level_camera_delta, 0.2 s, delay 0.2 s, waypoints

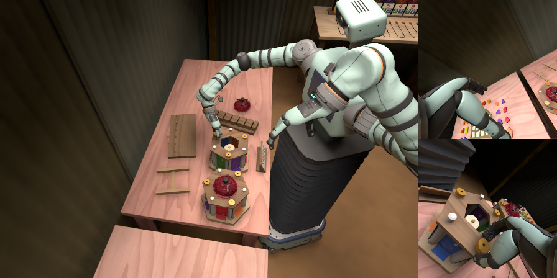R 3 962 871, 0 100 0, 35 0 -94, 35, tips 12 16 104, 20 63 105, 5 64 105. L 173 458 395, 0 100 0, 97 0 24, 81, tips 13 10 103, 18 -89 104, 3 -90 105. Base. Camera 1987, -3 76 66, 100 3 0

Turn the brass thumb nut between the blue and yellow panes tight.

R501500499500404500492t501504501i500495500m500495500 L500500499500500500500 B500500500
